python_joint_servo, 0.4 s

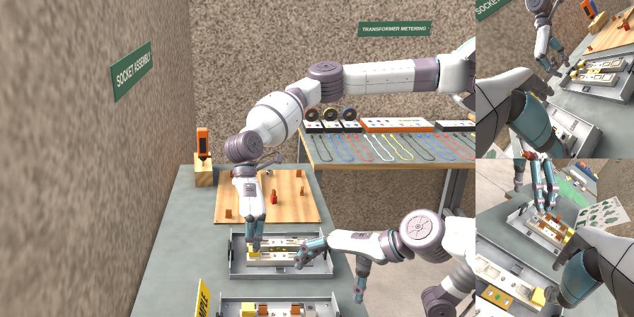R joints 103 11 -101 70 119 -50 -52, 738 188 956, 0 0 -100, -12 99 0, 20, tips 21 30 153, 23 86 155, 8 54 93. L joints 62 89 -70 131 25 -26 50, 557 345 971, 31 -4 -95, -84 45 -30, 119, tips 22 14 152, 30 -130 154, 6 -130 154. Torso joints 514. Base. Camera 698 1068 1592, 9 -91 -41, -100 -9 -1
right.servo_j([1.804, 0.199, -1.766, 1.214, 2.070, -0.880, -0.900])
right.gripper.move(0.020)
right.move_thumb(0.021, 0.030, 0.153)
right.move_index(0.023, 0.086, 0.155)
right.move_middle(0.008, 0.054, 0.093)
left.servo_j([1.084, 1.561, -1.224, 2.285, 0.441, -0.452, 0.865])
left.gripper.move(0.119)
left.move_thumb(0.022, 0.014, 0.152)
left.move_index(0.030, -0.130, 0.154)
left.move_middle(0.006, -0.130, 0.154)
torso.move(0.514)
base.move(0.000, 0.000, 0.000)

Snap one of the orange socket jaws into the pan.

right.servo_j([1.846, 0.364, -1.777, 1.393, 2.070, -0.879, -0.888])
right.gripper.move(0.021)
right.move_thumb(0.022, 0.029, 0.153)
